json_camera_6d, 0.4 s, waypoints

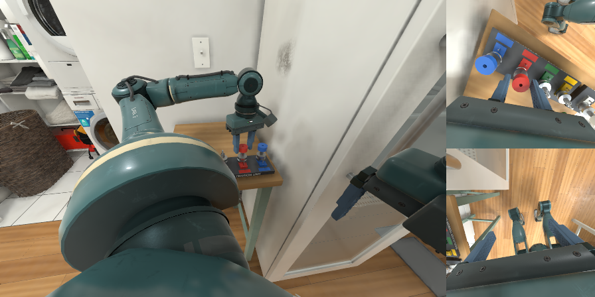R 205 129 183, 0 81 59, 43 53 -73, 110. L 68 -4 507, 0 81 59, -91 25 -34, 42. Base. Head 65 36. Camera 379, 0 -81 -59
{"right": {"position": [0.205, 0.129, 0.183], "rotation": [0.905, -0.251, 0.345, 0.426, 0.533, -0.731], "gripper": 0.110}, "left": {"position": [0.068, -0.004, 0.507], "rotation": [0.424, 0.534, -0.732, -0.906, 0.251, -0.342], "gripper": 0.042}, "base": [0.000, 0.000, 0.000], "head": [1.130, 0.630]}

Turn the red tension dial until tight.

{"right": {"position": [0.205, 0.129, 0.183], "rotation": [0.905, -0.251, 0.345, 0.426, 0.533, -0.731], "gripper": 0.110}, "left": {"position": [0.068, -0.003, 0.507], "rotation": [0.976, 0.129, -0.177, -0.219, 0.577, -0.787], "gripper": 0.042}, "base": [0.000, 0.000, 0.000], "head": [1.129, 0.630]}
